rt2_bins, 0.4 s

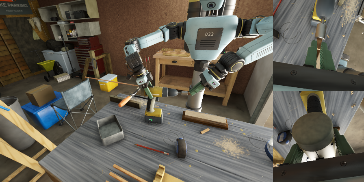R 487 -276 193, -6 42 -91, -99 -13 0, 58. L 459 -66 216, 8 -64 -77, -99 -13 0, 9. Camera 1090 -116 568, -80 -33 -50, -35 94 -6

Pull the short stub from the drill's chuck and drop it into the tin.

0 128 128 128 128 128 128 144 126 144 128 128 128 128 255
